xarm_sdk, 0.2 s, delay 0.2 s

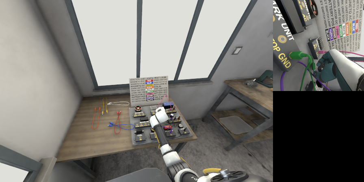R 502 -374 45, 3 -56 -82, 100 7 0, 7, tips 15 31 124, 16 63 125, 6 43 74, -10 40 66, -21 39 59. Base. Camera 65 -9 740, 76 -20 -62, -25 -97 1
arm.set_servo_cartesian([502.3, -373.8, 44.5, -179.7, 34.5, 94.0])
arm.set_gripper_position(61)
arm.move_thumb(15.2, 31.3, 124.1)
arm.move_index(15.6, 63.3, 124.9)
arm.move_middle(6.1, 43.1, 73.9)
arm.move_ring(-9.7, 40.2, 65.6)
arm.move_little(-21.0, 38.7, 59.3)
base.move(0.0, 0.0, 0.0)

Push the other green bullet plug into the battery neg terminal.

arm.set_servo_cartesian([507.8, -372.7, 47.7, -180.1, 21.9, 74.1])
arm.set_gripper_position(83)
arm.move_thumb(15.2, 29.3, 124.1)
arm.move_index(15.6, 64.3, 124.9)
arm.move_middle(6.1, 43.1, 74.7)
arm.move_ring(-9.7, 40.2, 66.6)
arm.move_little(-20.7, 38.7, 59.3)
base.move(-0.1, 0.0, 0.0)
